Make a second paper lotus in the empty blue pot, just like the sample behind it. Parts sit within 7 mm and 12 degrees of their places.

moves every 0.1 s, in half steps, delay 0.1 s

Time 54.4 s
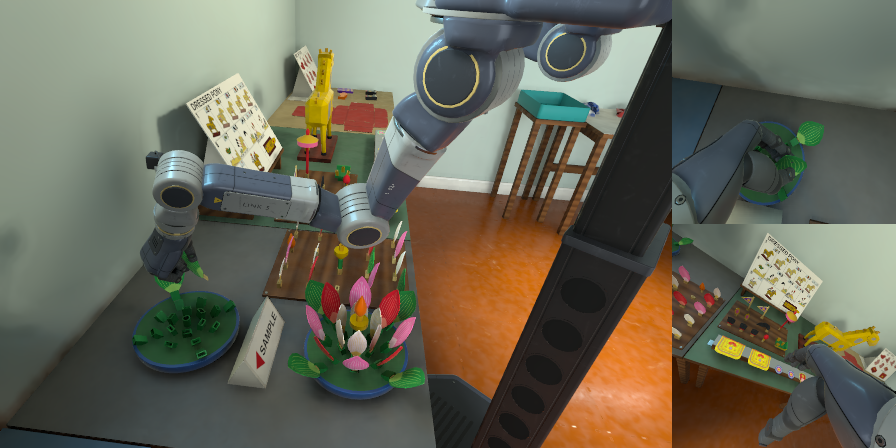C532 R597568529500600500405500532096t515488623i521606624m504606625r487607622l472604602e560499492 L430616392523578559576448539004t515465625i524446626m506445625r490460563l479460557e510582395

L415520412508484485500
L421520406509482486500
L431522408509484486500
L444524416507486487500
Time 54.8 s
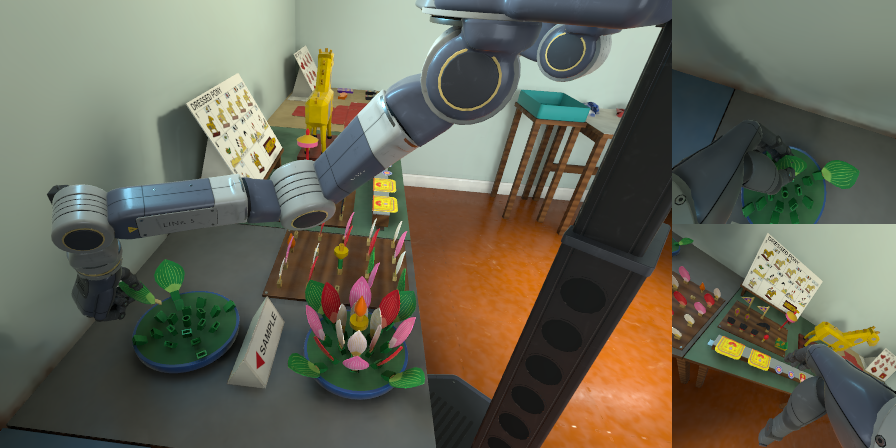C532 R597568528500600500405500532096t515488623i521606624m504606625r487607622l472604602e560499492 L412620374526569568565436541004t515465625i524446626m506445625r490460563l479460557e487568382

L456526426504486491500
L470532443503490494500
L483536464503494496500
L495530482
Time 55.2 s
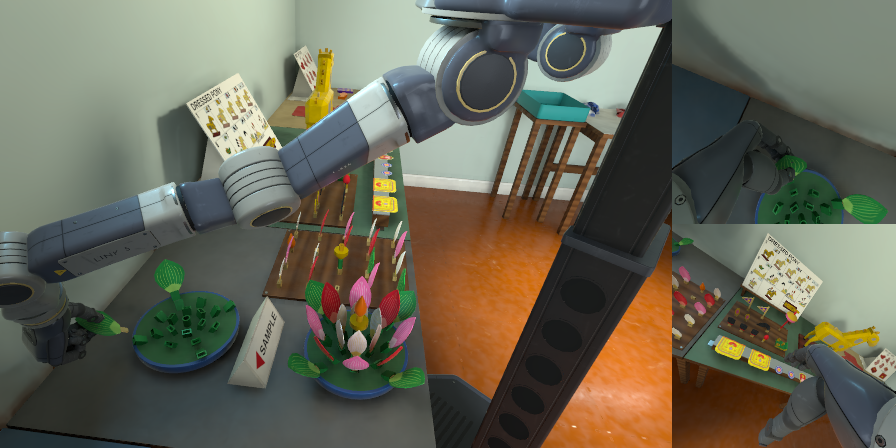C532 R597568528500600500405500532096t515488623i521606624m504606625r487607622l472604602e560499492 L404627362525564573558430542004t515465625i524446626m506445625r490460563l479460557e478557364

L502518495
L503508501
hold
hold
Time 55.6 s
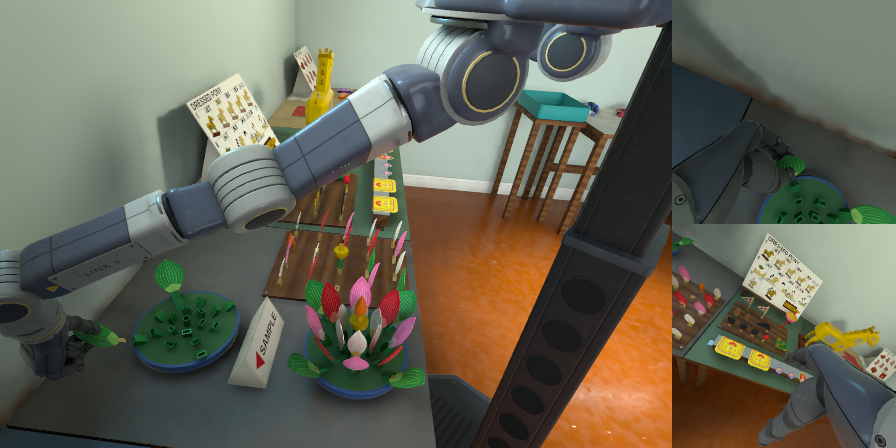C532 R597568528500600500405500532096t515488623i521606624m504606625r487607622l472604602e560499492 L404629361524564573557430543004t515465625i524446626m506445625r490460563l479460557e478556361

hold
hold
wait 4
L508500502502494499500
L512504505503492496500
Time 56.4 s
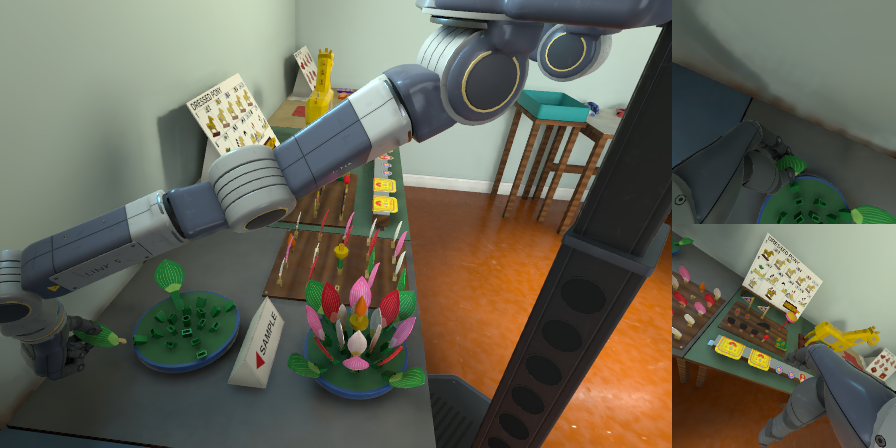C532 R597568528500600500405500532096t515488623i521606624m504606625r487607622l472604602e560499492 L404629361524564573557430543004t515465625i524446626m506445625r490460563l479460557e478557362

L513504507503494496500
L510502506
L510504506
L513506507
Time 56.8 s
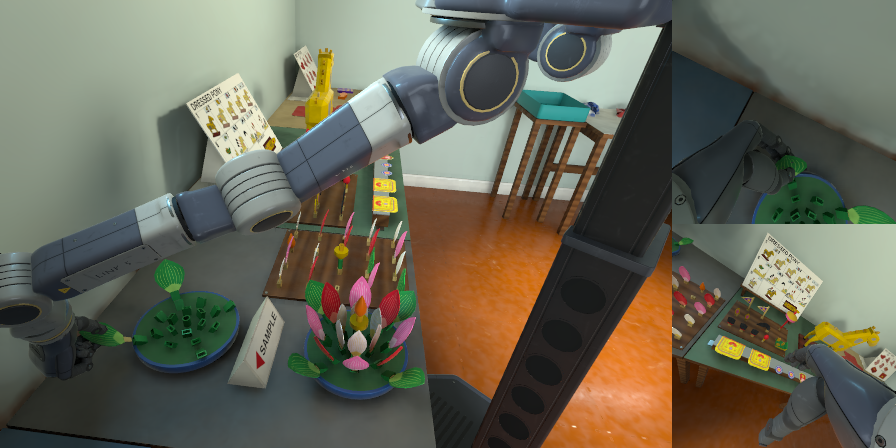C532 R597568528500600500405500532096t515488623i521606624m504606625r487607622l472604602e560499492 L406631363522563575554428544004t515465625i524446626m506445625r490460563l479460557e480560365

L513506507
L513506507
L512506505
L509506504
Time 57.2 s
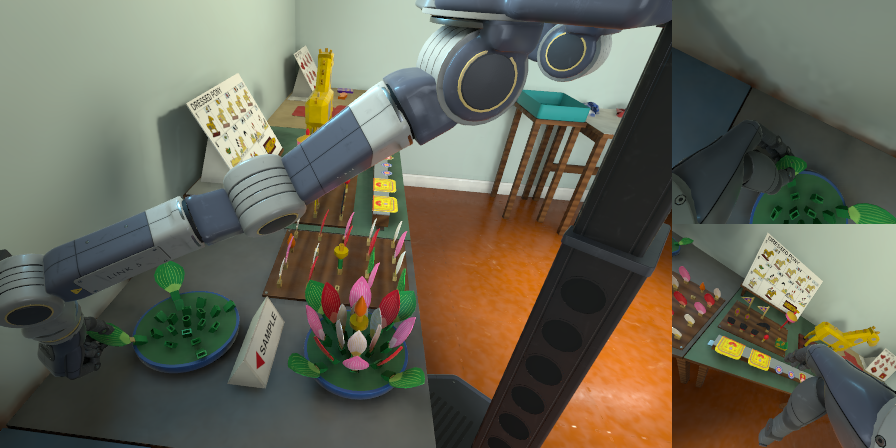C532 R597568528500600500405500532096t515488623i521606624m504606625r487607622l472604602e560499492 L408633364523563575554428544004t515465625i524446626m506445625r490460563l479460557e482563367

L505502502
hold
hold
Lt501498499m500501499r500499499
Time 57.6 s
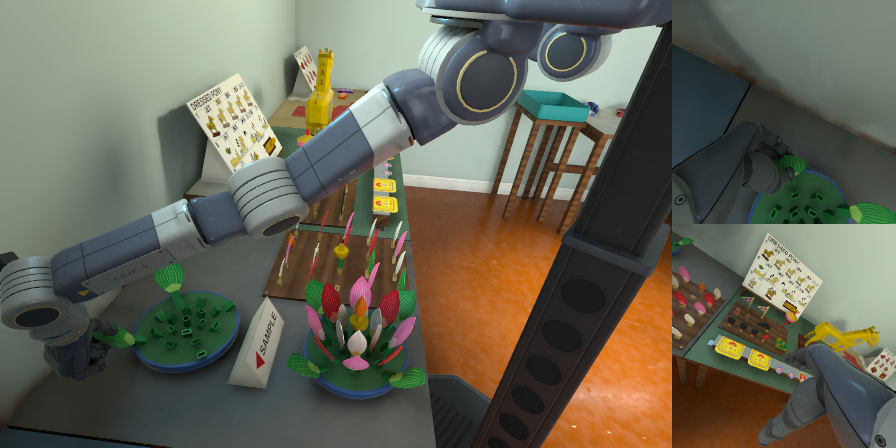C532 R597568528500600500405500532096t515488623i521606624m504606625r487607622l472604602e560499492 L409633364522563575554428544004t515464625i524446626m506445625r490460563l479460557e482563368

Lt500499500i500501500m500501500r500500499
Lt500501500i500499500m500499500r500501500
Lt500502500i500497500m500497500r500500501
Lt500503500i500496500m500496500
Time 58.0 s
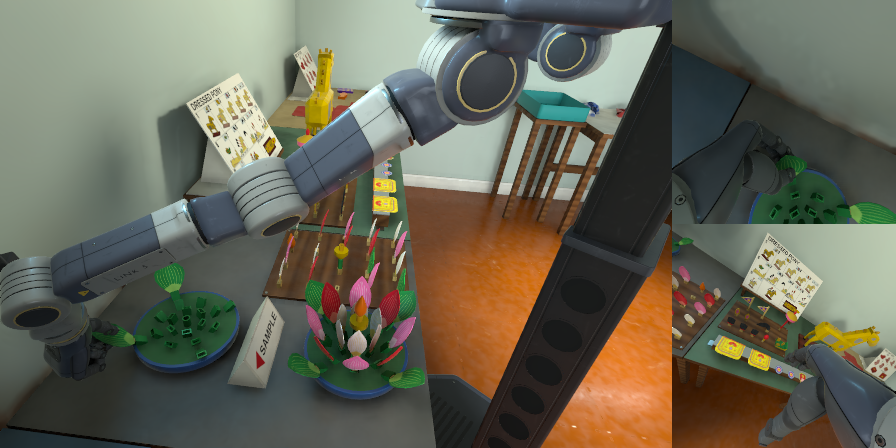C532 R597568528500600500405500532096t515488623i521606624m504606625r487607622l472604602e560499492 L409633364522563575554428544006t515466625i524446626m506445625r490460563l479460556e482563368

Lt500504500i500495500m500495500
L503498501t500504500i500492500m500494500r500500501l500500501
Lm500495500r500500502l500500502
Lt500501500
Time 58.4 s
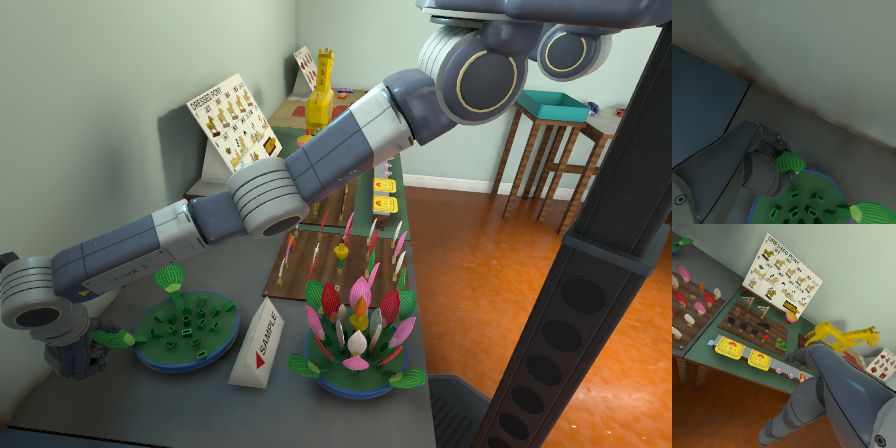C532 R597568528500600500405500532096t515488623i521606624m504606625r487607622l472604602e560499492 L409634364522563575554428544017t515470625i524438626m506438625r490460564l479460557e482563368

Lr500500502
L504498498l500501501
L506498494
L511496487
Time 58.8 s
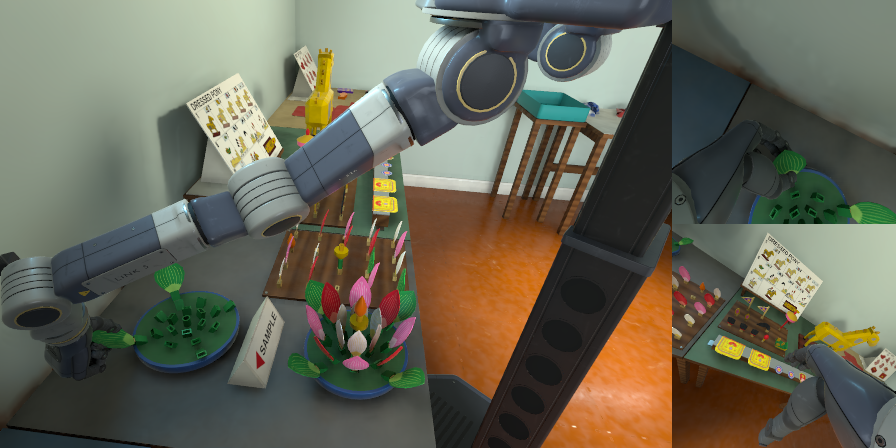C532 R597568528500600500405500532096t515488623i521606624m504606625r487607622l472604602e560499492 L409634364522563575554428544020t515471625i524436626m506436625r490460566l478461559e482563368

L518494475
L524494465
L527488461
L525484466
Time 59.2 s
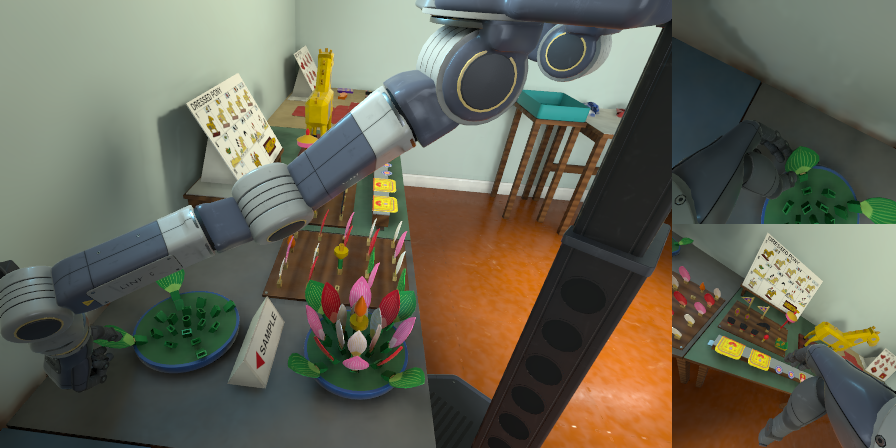C532 R597568528500600500405500532096t515488623i521606624m504606625r487607622l472604602e560499492 L414632356522563575554428544020t515471625i524436626m506436625r490460566l478461559e484566367

L516480478
L508480489
L504486495
hold
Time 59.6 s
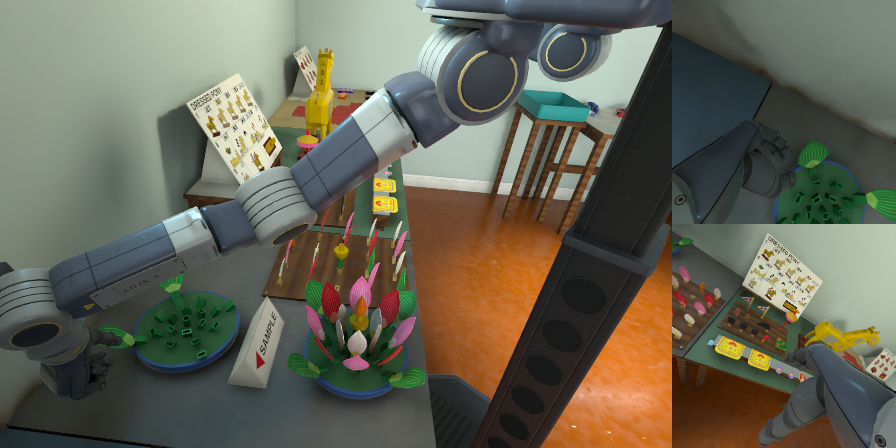C532 R597568528500600500405500532096t515488623i521606624m504606625r487607622l472604602e560499492 L415629354522563575554428544020t515471625i524436626m506436625r490460566l478461559e484566367

hold
hold
R503496501 L503494501e496492502
R503484501e500484500 L503482501e496478502
R504468500e500468500 L502464499e498464501
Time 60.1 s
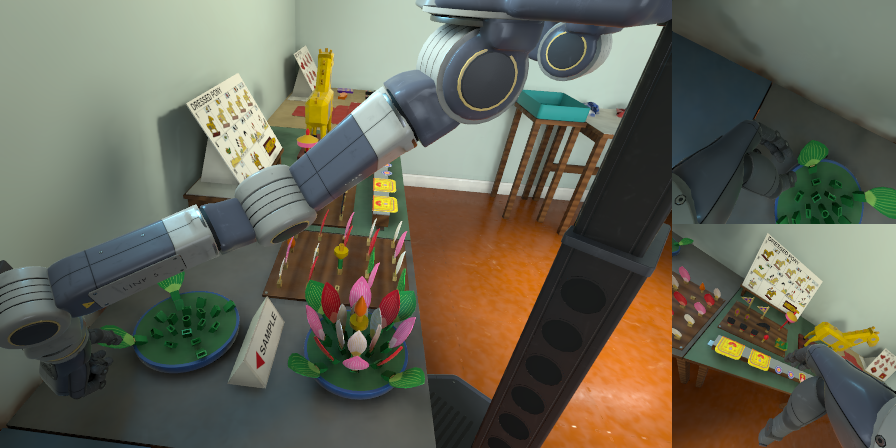C532 R597566529500600500405500532096t515488623i521606624m504606625r487607622l472604602e560497492 L415627354522563575554428544020t515471625i524436626m506436625r490460566l478461559e484564368

R504454498e499458498 L502452499e498458501
R504446498e498454496 L503446501e497456504
R502450499e498456496 L503450501e499456503
R503456501e499458498 L503454501e500456500
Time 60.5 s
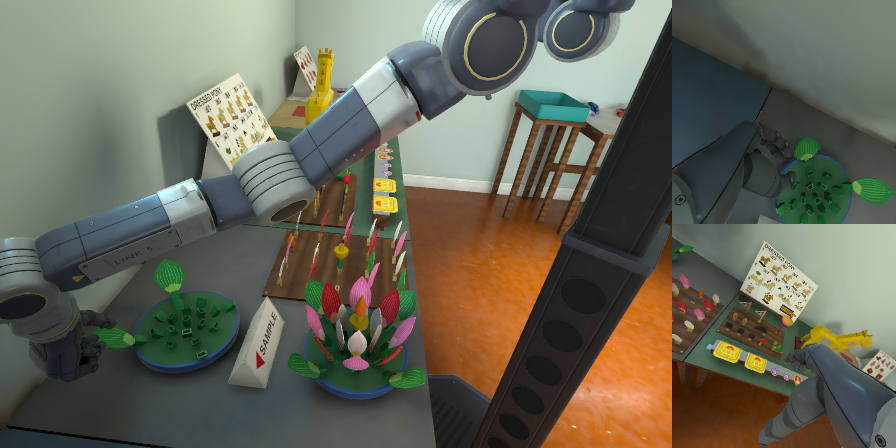C532 R597555528500600500405500532096t515488623i521606624m504606625r487607622l472604602e559487491 L415617354522563575554428544020t515471625i524436626m506436625r490460566l478461559e484555368

R503464501e500460500 L503460501e499458498
R504476500e499468503 L503474501e500462496
hold
hold
